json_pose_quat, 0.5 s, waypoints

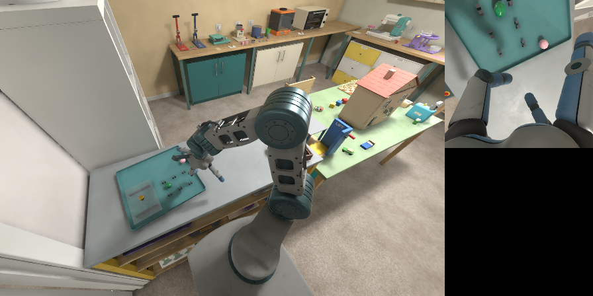R 468 31 926, 34 -1 -94, 50 -85 19, 42, tips 0 -31 158, 124 0 138, 0 31 158, -124 0 138. Base. Head -25 49. Camera 11 130 1564, 60 -28 -75, -43 -91 0
{"arm": {"position": [0.468, 0.031, 0.926], "rotation": [0.053, 0.947, 0.272, 0.163], "gripper": 0.042, "thumb": [0.000, -0.031, 0.158], "index": [0.124, 0.000, 0.138], "middle": [0.000, 0.031, 0.158], "ring": [-0.124, 0.000, 0.138]}, "base": [0.000, 0.000, 0.000], "head": [-0.439, 0.849]}

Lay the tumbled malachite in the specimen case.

{"arm": {"position": [0.491, 0.197, 0.868], "rotation": [0.003, 0.902, 0.432, 0.001], "middle": [0.000, 0.030, 0.157], "ring": [-0.123, 0.000, 0.139]}}
